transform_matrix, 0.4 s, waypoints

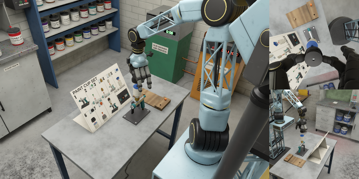R 564 -155 335, 0 0 -100, -92 39 0, 47, tips 0 -39 160, 30 95 176, 0 32 160, -30 95 176. Base. Camera -54 656 1064, 48 -62 -62, -78 -63 2
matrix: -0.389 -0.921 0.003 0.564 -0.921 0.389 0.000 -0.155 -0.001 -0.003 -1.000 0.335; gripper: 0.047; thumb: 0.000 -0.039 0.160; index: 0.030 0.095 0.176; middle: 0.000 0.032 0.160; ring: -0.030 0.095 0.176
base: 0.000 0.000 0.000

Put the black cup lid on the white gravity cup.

matrix: -0.351 -0.936 0.003 0.567 -0.936 0.351 0.000 -0.169 -0.001 -0.003 -1.000 0.303; gripper: 0.032; thumb: 0.000 -0.029 0.156; middle: 0.000 0.019 0.157; ring: -0.030 0.095 0.177
